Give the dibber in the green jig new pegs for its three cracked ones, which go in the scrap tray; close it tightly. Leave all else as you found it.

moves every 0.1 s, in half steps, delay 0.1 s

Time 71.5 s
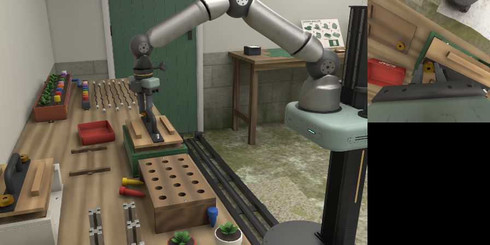C520 R467598546500600500587500450027e548508571

R500500500499386498500
R500500500499386498500
R500500500500386500500
R500500500500390500500
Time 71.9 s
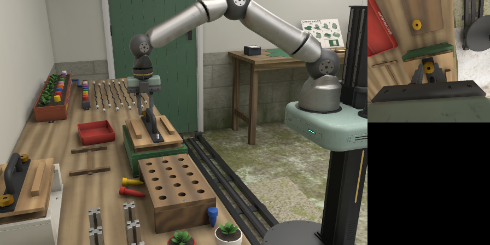C520 R467598546500600500594500535027e547511577

R502500499500404500500
R500498500498426501500
R500496500500458500500
R500494500500486500500
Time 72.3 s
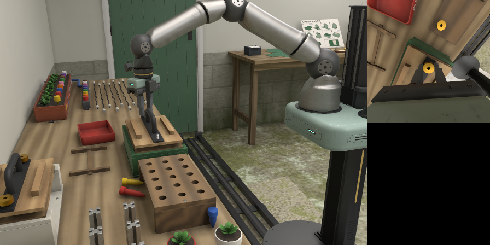C520 R467598546500600500562500578027e546512580

hold
R500496500
hold
hold
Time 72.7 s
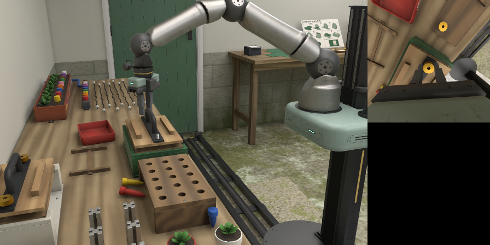C520 R467597546500600500560500580027e546512580

R500488500e501502507
R500476503e503498507
R502478519499502498500e508492509
R502490537500504500500e510490518
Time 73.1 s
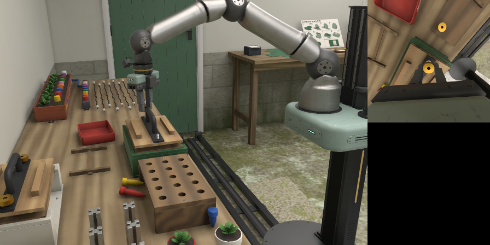C520 R467593547500600500561500579027e547511582

R502508566500512500500
R504524590500518500500
R504544600500522500500
R504560600500524500500
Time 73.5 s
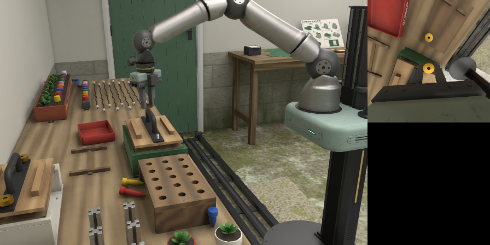C520 R467598565500600500570500571027e549511590

R503572593500520500500
R503578580500516500500
R503574552
R502564524
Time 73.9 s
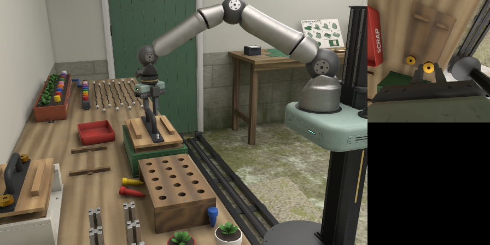C520 R468615582500600500578500562027e548517598

R500546510
R500532503
R502514499
R502504499500502500500
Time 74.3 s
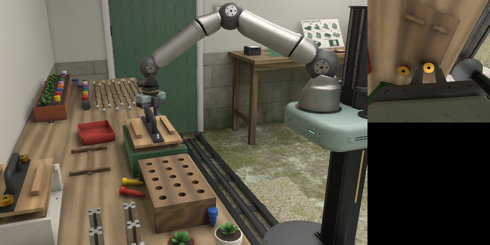C520 R468622583500600500578500562027e546520599

hold
hold
R500500500
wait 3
R500500500500500500515
hold
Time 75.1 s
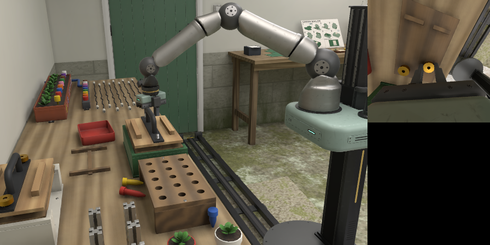C520 R468622584500600500579500562027e546520599

hold
hold
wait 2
R500486500
R500468497
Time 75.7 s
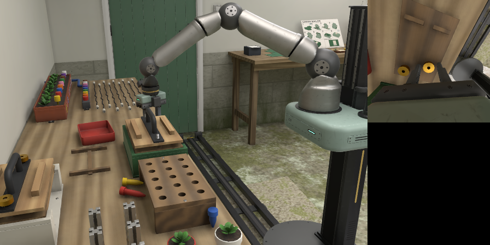C520 R468622584500600500579500562042e546520599

R504438486500502500500
R509414472500508500492
R515404452500514500500
R519404435500518500500
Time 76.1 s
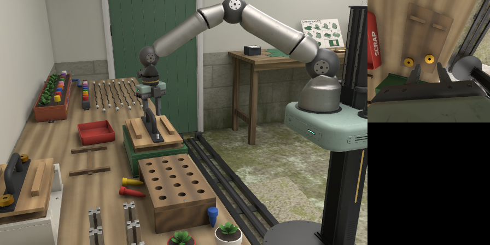C520 R469606579500600500581500558034e551510595

R522412420502520499500
R528422410502520499500
R530440401499520498500
R532454394499520498500
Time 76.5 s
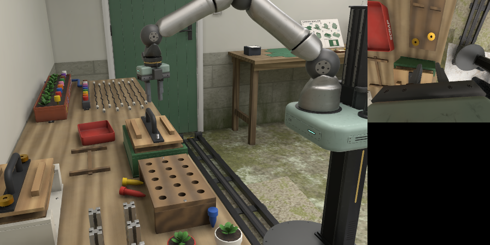C520 R475588561500600500589500546034e557499585

R533474388500520500500
R533492385500520500500
R531514395500518500500
R526534409500514500500
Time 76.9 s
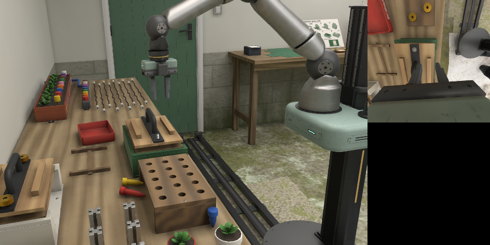C520 R482583539500600500594500533034e559496575

R519536438
R511528466
R504516486
hold
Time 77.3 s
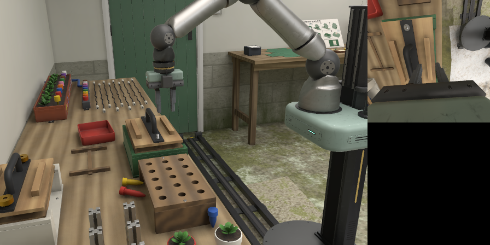C520 R486590524500600500596500527034e557497568

hold
hold
hold
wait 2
R500516500
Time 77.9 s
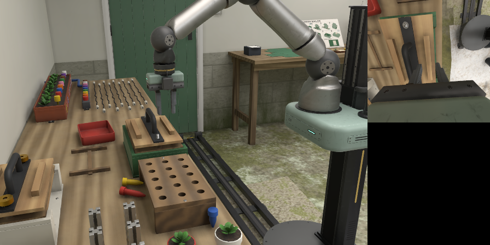C520 R486591524500600500596500527034e557497568

R500534500
R500542500e484518505
R500538500
R498532501
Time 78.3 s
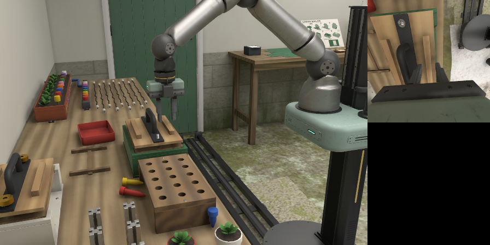C520 R486599524500600500596500527034e554501568

R500524500
R500512500
R500502500500502500466
R500500500
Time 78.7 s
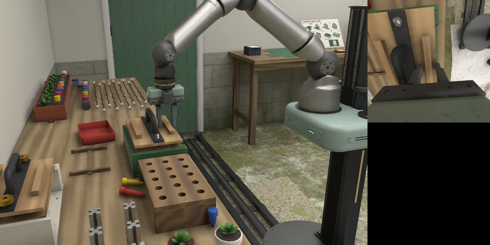C520 R486602524500600500596500527034e553502568

hold
hold
hold
hold
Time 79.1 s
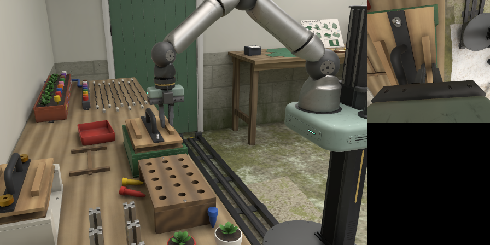C520 R486602524500600500597500526015e553502568

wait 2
R500490500
R500478500
R500466500
R498460501
R497462505
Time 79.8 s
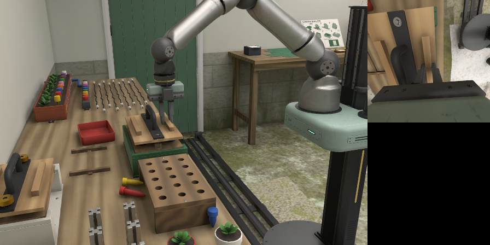C520 R486597524500600500597500526015e555500568

R493466513
R486472537
R480478558498504501500
R470484581498520501500
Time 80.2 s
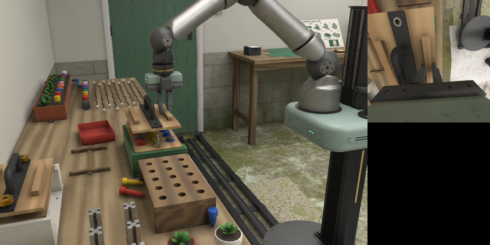C520 R484591528500600500597500526015e557498570

R463488594500538500500
R460494602501552502500
R459502605501562502500
R461508604498564501500
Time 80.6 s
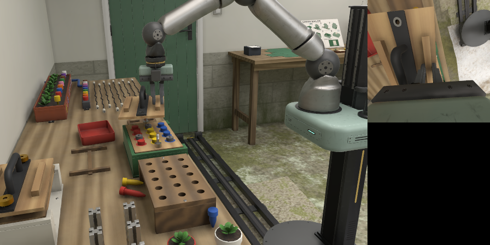C520 R476589551500600500600500494015e556499578

R461514604498562501500
R462518603501562502500
R461522601501562502500
R461528601501562502500
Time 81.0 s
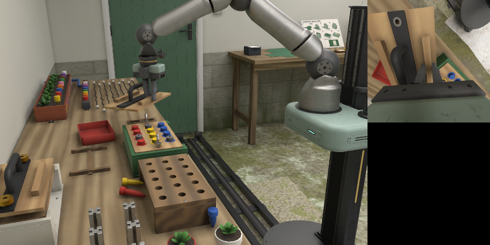C520 R467592574500600499585499447015e551506585

R463534600501562502500
R463538594501562502500
R463544594501560502500
R465550593501552502500
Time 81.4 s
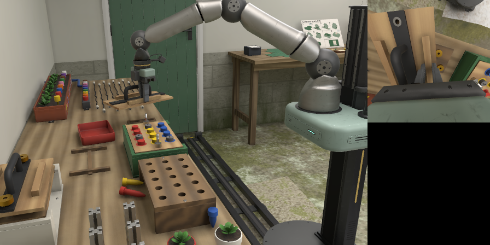C520 R459600596500600499550499413015e544519590

R468554588501540502500
R473554571501522502500
R480552558
R485544535501502502500
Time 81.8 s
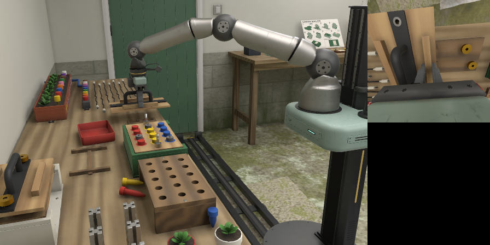C520 R452613614500600499527499404015e539537597

R493534516
R498526504
R500524503
R500520500502500499500
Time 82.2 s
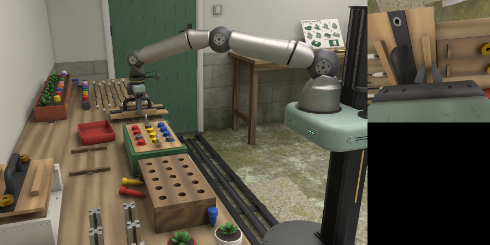C520 R451620617499600499526500403015e537542597

R500512500
R499504498
R500500500
hold
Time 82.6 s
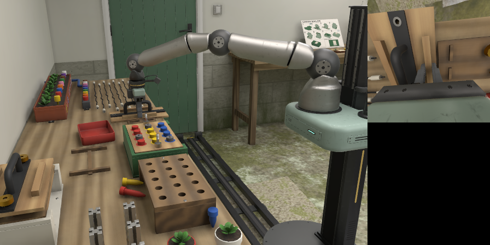C520 R451623617500600500526500403015e537544597

hold
hold
R500500500500500500519
hold
hold
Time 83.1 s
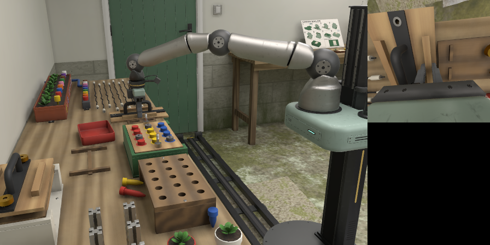C520 R451623617500600500526500403030e537544597

hold
R500502500
hold
hold
hold
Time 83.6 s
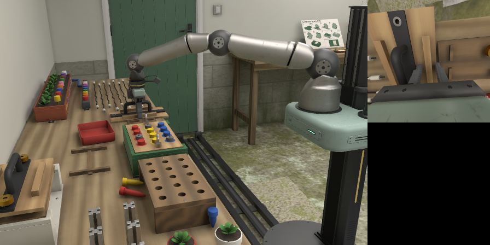C520 R451623617500600500526500403034e537545597

R500482500
R500460497
R503438487500496500500
R503426469500492500500
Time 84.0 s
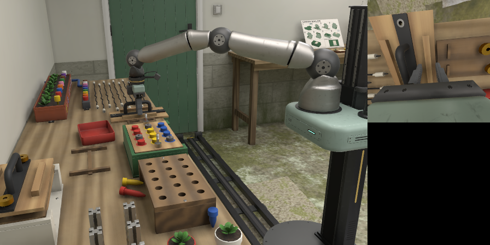C520 R451616616500600500527500404034e538539597

R508422437500482500500
R512426407500472500500
R514436388500468500500e520428461
R515450379500468500500
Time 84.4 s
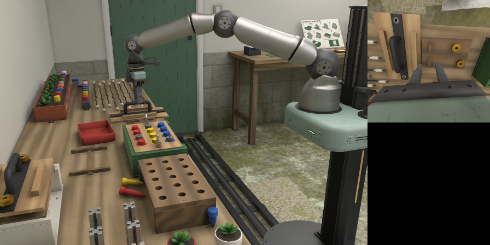C520 R453601601500600500542500409034e541527591

R516464376500468500500
R517470372499468498500
R516478371499470498500
R516486368500470500500
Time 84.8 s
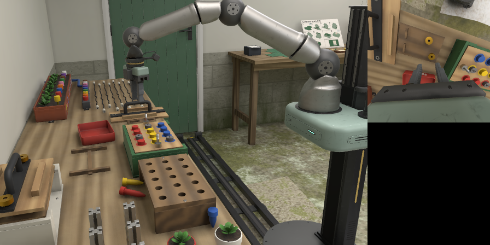C520 R457593569500600500565500424034e545514578

R516492368500470500500
R516496368500470500500
R516502368500470500500
R518506370500472500500
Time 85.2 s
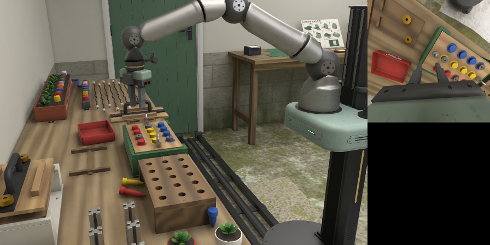C520 R461592539500600500581500441034e545513565

R516512376500480500500
R515516385499488498500
R510514414
R507512448500498500500
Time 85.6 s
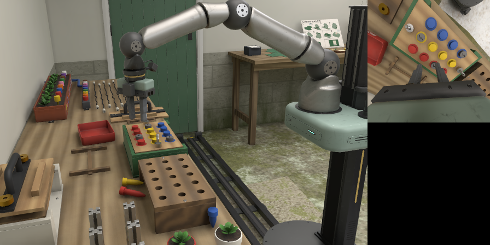C520 R464595515500600500587500450034e544518552

R502506477
hold
hold
R500500500
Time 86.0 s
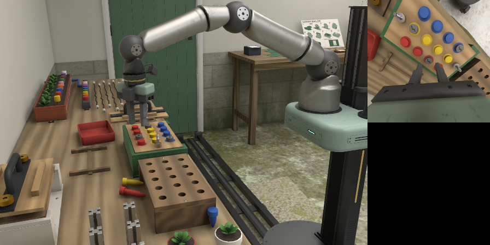C520 R464595512500600500587500451034e544519550

hold
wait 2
R500514500
R500530500
R500540500
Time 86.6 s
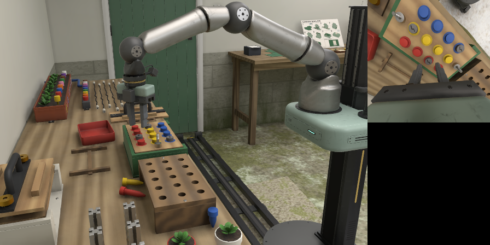C520 R464599512500600500587500451034e544520550

R500540500
R500534500
R500526500
R500512500
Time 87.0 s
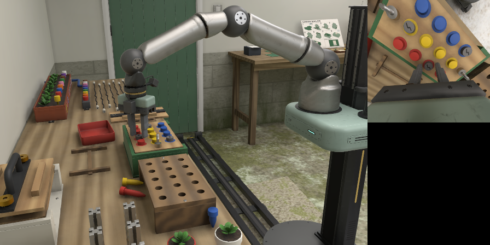C520 R464606512500600500587500451034e542523550

R500504500500500500484
hold
hold
hold
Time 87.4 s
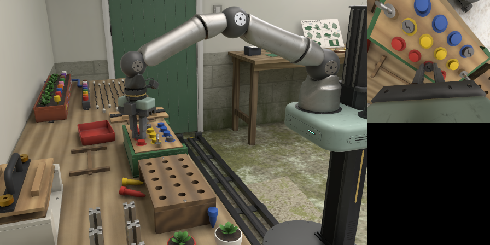C520 R464607512500600500587500451022e542523550

hold
R500500500500500500496
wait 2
R500484500
R500464500
R500446500
R500440500
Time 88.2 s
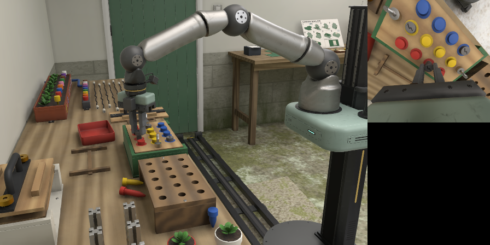C520 R464601512500600500587500451022e543521550

R497444503498502501500
R490454510498504504500
R473470530494510512500
R454484551489518522500
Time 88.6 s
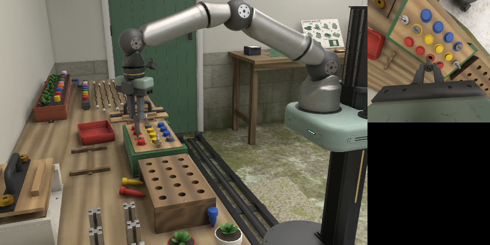C520 R461590515495600498585503447022e546516552

R436498573481528531500e509466565
R420508586475534539500e509468575
R415518592470536542500e505482576
R415526592469534541500
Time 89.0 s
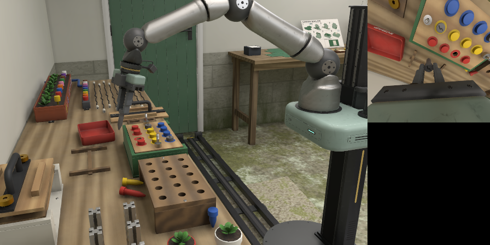C520 R445591533467593485567512427022e547510567

R418536592465532539500
R420542588462532539500
R429550578462528533500
R444556564467522527500
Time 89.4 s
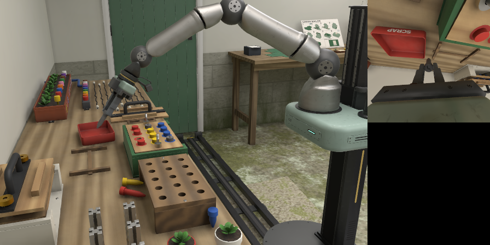C520 R430598550442577475548507412022e545514580

R464556542480514519500
R482554520490506510500
R494546505495502504500
R498532501
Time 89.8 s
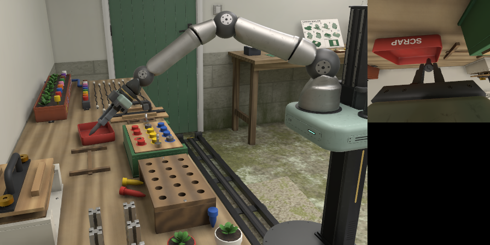C520 R423611558431566470539500408022e540529594

R503516500
R500506500
hold
hold
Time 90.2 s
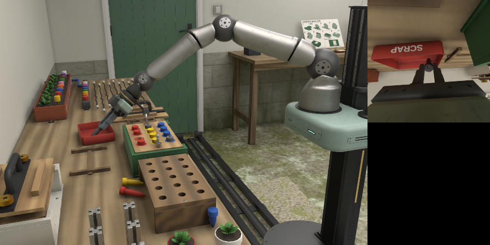C520 R423613558431566470539500408022e540531595

R502500499500500500514
hold
R500500500
hold
